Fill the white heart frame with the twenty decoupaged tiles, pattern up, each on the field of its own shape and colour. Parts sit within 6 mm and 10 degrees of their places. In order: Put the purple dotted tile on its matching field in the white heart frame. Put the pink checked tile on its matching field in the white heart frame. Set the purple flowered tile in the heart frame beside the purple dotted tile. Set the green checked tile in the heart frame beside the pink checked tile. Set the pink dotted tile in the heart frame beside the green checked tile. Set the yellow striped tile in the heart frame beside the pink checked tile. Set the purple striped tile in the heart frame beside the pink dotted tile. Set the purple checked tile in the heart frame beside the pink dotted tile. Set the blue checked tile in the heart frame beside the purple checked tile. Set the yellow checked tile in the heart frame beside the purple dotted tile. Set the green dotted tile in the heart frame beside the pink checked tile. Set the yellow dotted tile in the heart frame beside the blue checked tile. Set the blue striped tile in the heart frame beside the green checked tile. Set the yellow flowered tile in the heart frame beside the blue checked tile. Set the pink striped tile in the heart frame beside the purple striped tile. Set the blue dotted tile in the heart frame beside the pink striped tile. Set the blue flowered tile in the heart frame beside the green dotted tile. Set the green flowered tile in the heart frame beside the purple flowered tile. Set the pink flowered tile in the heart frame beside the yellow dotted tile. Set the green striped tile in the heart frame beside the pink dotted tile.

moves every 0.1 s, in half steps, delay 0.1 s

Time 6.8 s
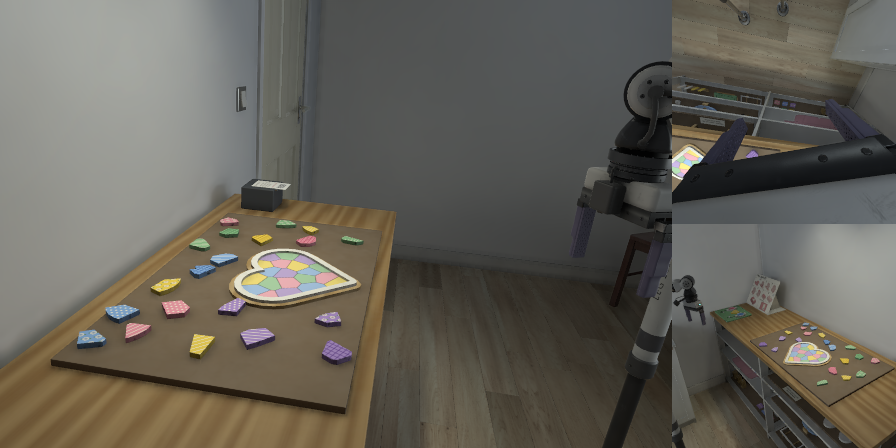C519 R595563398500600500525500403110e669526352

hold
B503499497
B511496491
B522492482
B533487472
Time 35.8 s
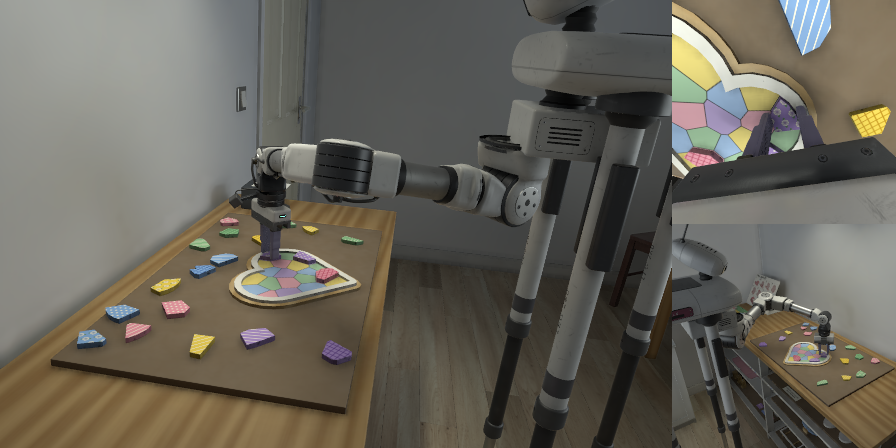C519 R469619527501600502442499581041e505544446

hold
hold
hold
hold
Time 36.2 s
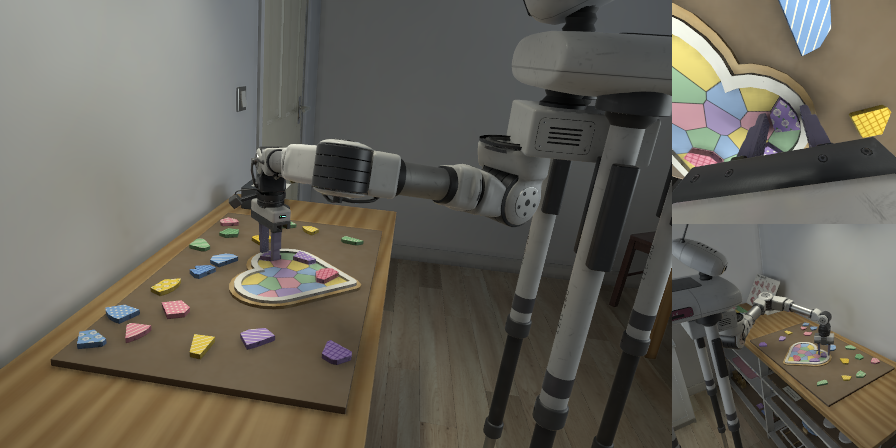C519 R469619527501600502442499581044e505544446

hold
hold
hold
R500488500
R498478501500498500520
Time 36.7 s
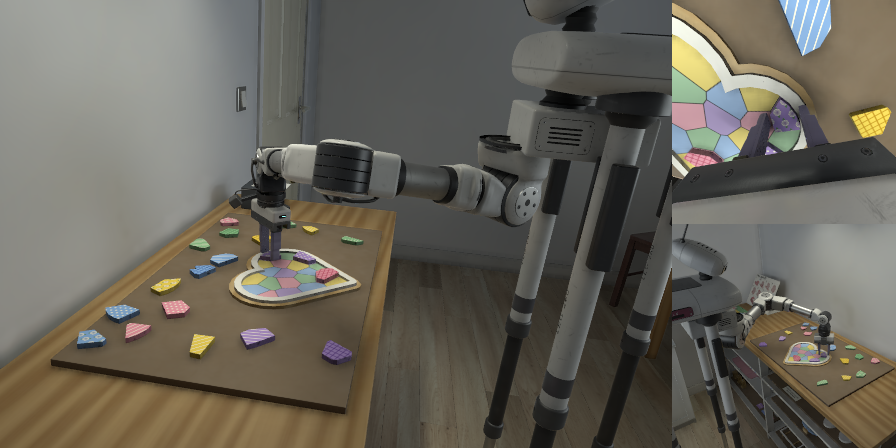C519 R469619527501600502442499581041e505544446

R489470513500494500500
R478470528500490500500
R464474546498484501500
R451480559498478501500
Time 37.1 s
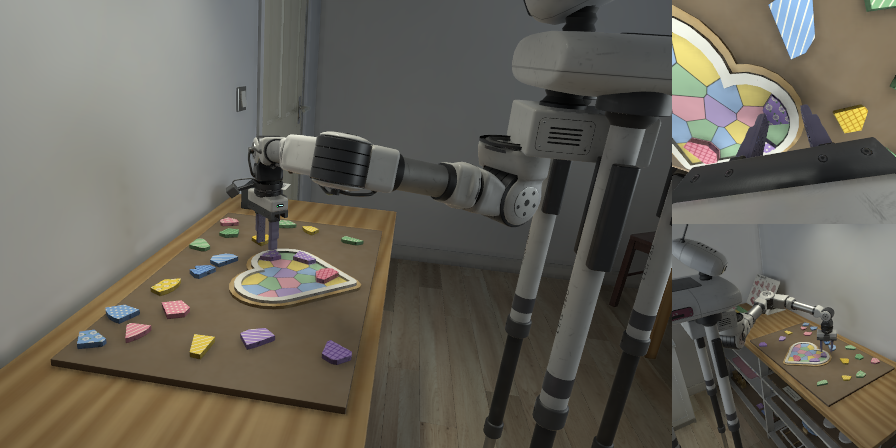C519 R466613531501600502438500578053e505542449

R442488571500472500500
R437494580500470500500
R436500583498468501500
R435506581498470501500
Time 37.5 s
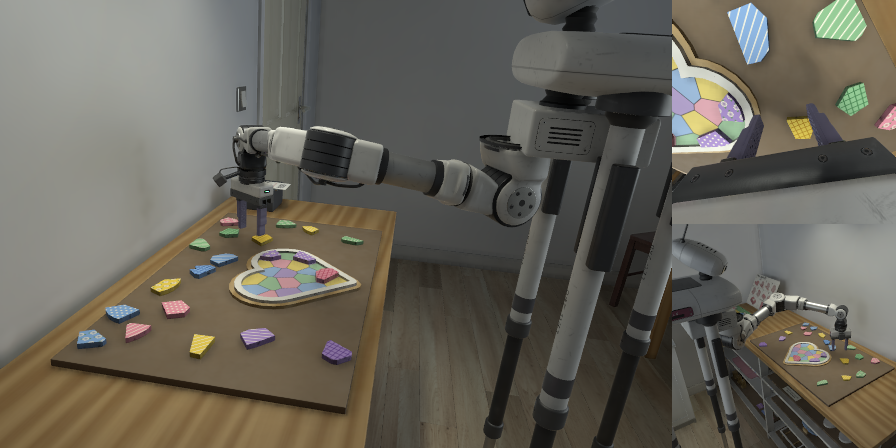C519 R453611547502600501423501564061e499543467

R440514575500472503500
R448522564501476502500
R461526548501480502500
R473526534498486501500
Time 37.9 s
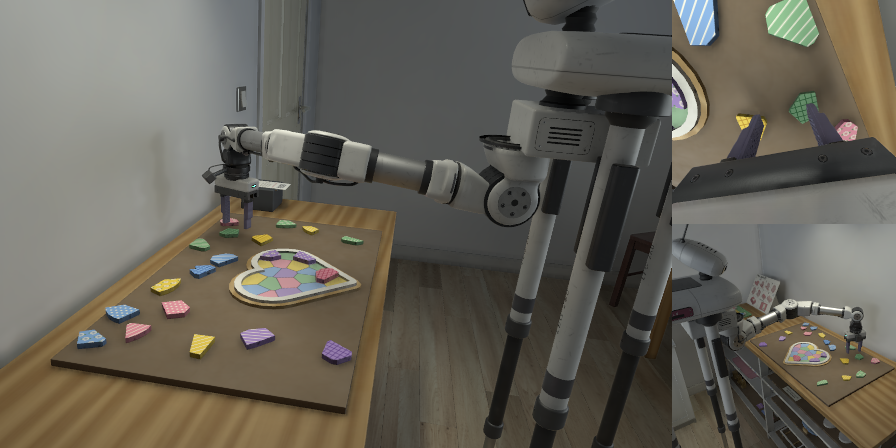C519 R441614562502600501412501548061e498548490

R484520519500492503500
R491516509
hold
R498502501500500500500
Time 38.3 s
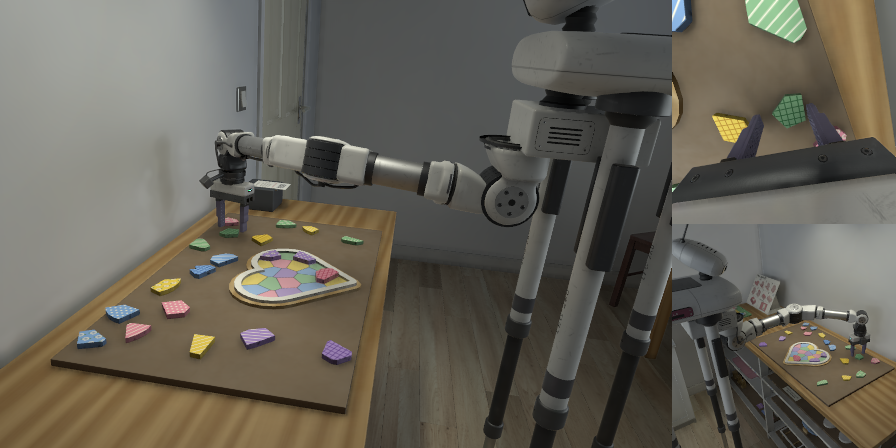C519 R438618565501600501410500543061e498552498

hold
hold
hold
R498504501
R496506505
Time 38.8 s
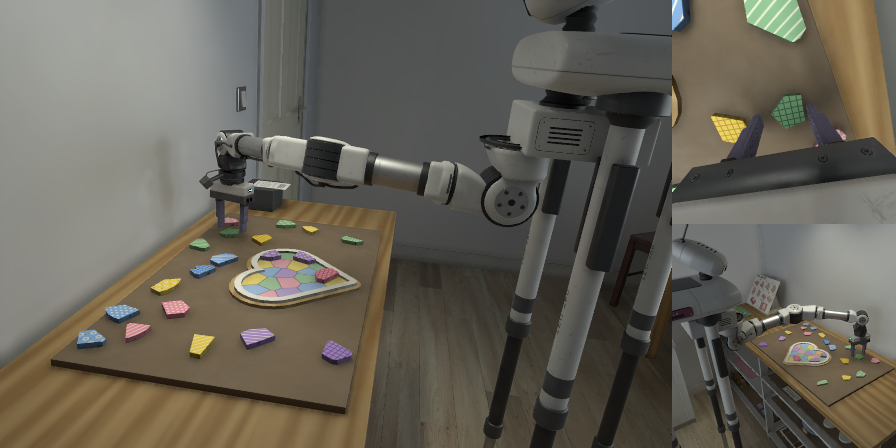C519 R438618565501600501410501543061e498553499

R496508505
R498510504
R500512503
R500512500500500500480
